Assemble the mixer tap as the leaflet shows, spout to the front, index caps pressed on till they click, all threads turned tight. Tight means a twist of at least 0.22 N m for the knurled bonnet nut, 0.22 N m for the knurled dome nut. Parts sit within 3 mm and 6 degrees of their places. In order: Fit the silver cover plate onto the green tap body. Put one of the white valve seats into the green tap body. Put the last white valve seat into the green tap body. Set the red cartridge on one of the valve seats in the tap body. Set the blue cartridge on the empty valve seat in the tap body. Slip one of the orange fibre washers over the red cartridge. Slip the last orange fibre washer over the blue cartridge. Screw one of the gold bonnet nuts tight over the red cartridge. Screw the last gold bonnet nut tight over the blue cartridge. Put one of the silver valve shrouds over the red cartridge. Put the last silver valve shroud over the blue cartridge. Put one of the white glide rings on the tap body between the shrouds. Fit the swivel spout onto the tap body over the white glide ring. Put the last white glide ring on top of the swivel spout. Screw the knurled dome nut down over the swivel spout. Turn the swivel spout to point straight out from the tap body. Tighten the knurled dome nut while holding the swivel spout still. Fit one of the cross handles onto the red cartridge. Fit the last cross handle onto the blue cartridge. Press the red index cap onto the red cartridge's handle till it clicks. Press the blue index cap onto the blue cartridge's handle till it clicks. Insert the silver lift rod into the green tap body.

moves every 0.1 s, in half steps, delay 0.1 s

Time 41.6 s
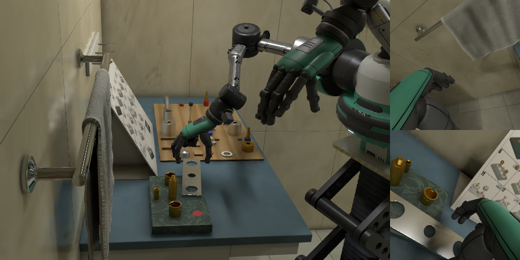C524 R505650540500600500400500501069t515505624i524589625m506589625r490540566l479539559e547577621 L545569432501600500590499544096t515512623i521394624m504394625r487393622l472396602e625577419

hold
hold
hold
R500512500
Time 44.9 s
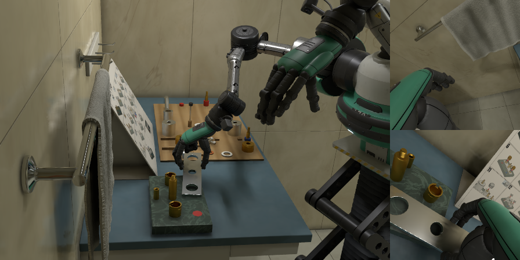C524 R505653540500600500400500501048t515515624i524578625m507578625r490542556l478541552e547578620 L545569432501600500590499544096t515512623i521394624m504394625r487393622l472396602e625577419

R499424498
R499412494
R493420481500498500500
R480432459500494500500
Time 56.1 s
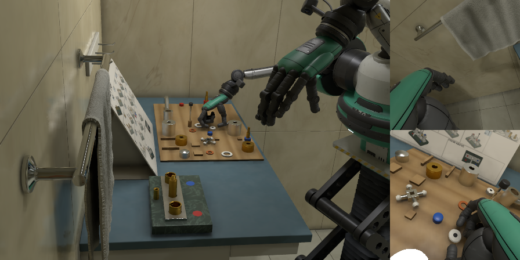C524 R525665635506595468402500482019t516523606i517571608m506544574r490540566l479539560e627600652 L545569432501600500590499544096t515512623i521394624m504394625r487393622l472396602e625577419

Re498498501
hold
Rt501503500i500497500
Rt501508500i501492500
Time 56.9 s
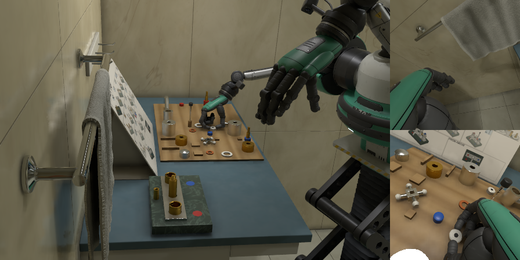C524 R525666635506595468402500482009t517530608i517563610m506544574r490540566l479539560e627600652 L545569432501600500590499544096t515512623i521394624m504394625r487393622l472396602e625577419

Rt500502496i501493495m500500497r500500497l501500497
Rt501504497i502492496
Rt500504498i501495498m500500497r500500497l501501497
Rt500506498i501491497m500500497r500500497l501501497
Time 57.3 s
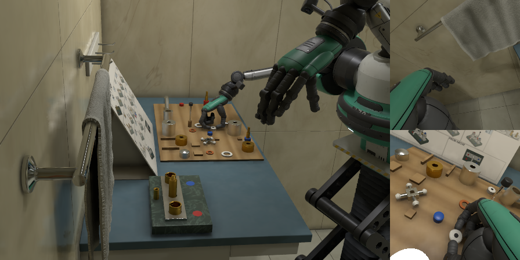C524 R525666635506595468402500482009t518529606i518563608m506544571r490540563l479539557e627600652 L545569432501600500590499544096t515512623i521394624m504394625r487393622l472396602e625577419

Rm500500497r500500497
Rt500506497m500500497r500500497l500500498
hold
R500498500m501500497r500501497l500500498
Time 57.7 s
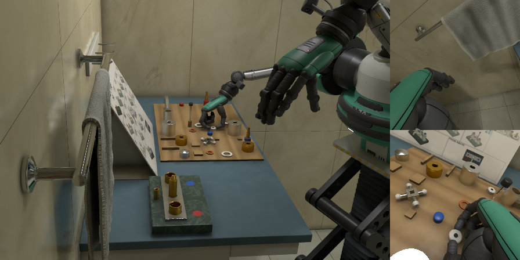C524 R525666635506595468402500482009t518529607i518563609m506544567r490540560l479540554e627600652 L545569432501600500590499544096t515512623i521394624m504394625r487393622l472396602e625577419

R500488500i502490495l500501498
R500472500t500507496m500500497
R500448500m500501498r499501499l500501499
R502428499
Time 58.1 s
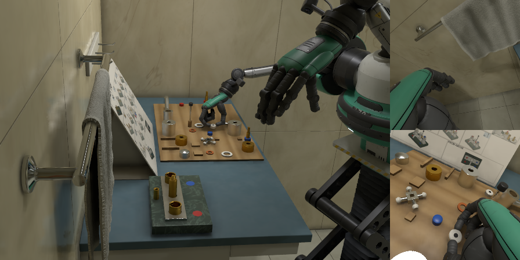C524 R525662635506595468402500482009t518529607i518563609m507544564r490541557l479541552e627599652 L545569432501600500590499544096t515512623i521394624m504394625r487393622l472396602e625577419

R501416497
R497412490r500501499l500501499e507486501
R493418468e499486503
R488432443
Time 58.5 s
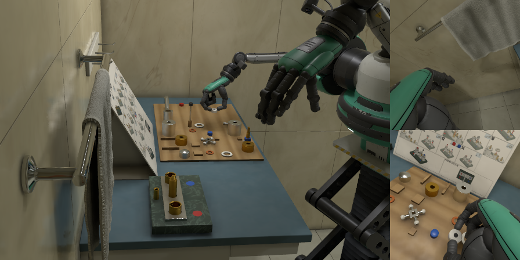C524 R525645633506595468402500482009t518529607i518563609m507545563r490542556l478542551e629595653 L545569432501600500590499544096t515512623i521394624m504394625r487393622l472396602e625577419

R482458417500498500500
R480480399
R478494391
R478498391500500500500e450484511
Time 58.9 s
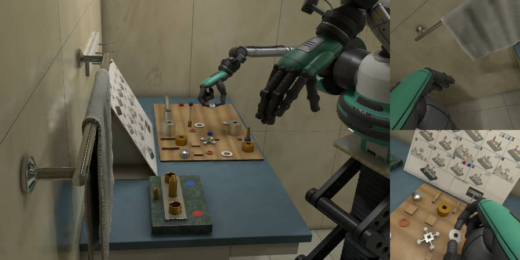C524 R521637615506595468402500481009t518529607i518563609m507545563r490542556l478542551e625590655 L545569432501600500590499544096t515512623i521394624m504394625r487393622l472396602e625577419

R478500391e440492509
R478500391501500502500e429494505
R478498391
R479500392
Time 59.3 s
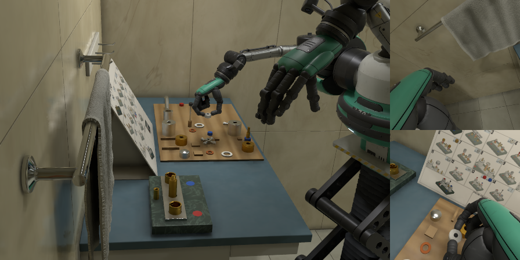C524 R516637592506595469402500481009t518529607i518563609m507545563r490542556l478542551e612588656 L545569432501600500590499544096t515512623i521394624m504394625r487393622l472396602e625577419

R479498392
R480500390
R478500391503502501500
R479500392
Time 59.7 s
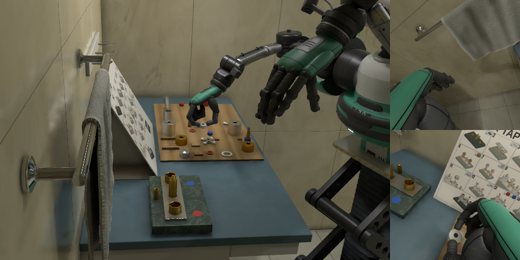C524 R512637569506595469402500481009t518529607i518563609m507545563r490542556l478542551e592585654 L545569432501600500590499544096t515512623i521394624m504394625r487393622l472396602e625577419

R479498392
R479498392t499507497r500501500
R477498391
R477500391501500502500e405484419
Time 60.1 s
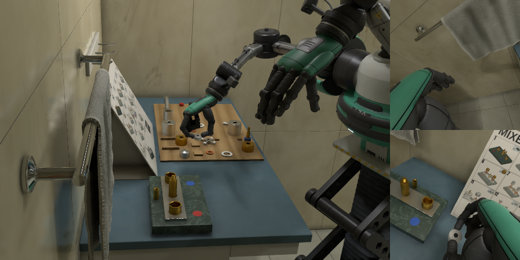C524 R507637546506595470402500481009t518529607i518563609m507545563r490543556l478542551e569583644 L545569432501600500590499544096t515512623i521394624m504394625r487393622l472396602e625577419

R477500393e415482415
R479498392501500502500e424484410
R479502392e433492406
R477496391
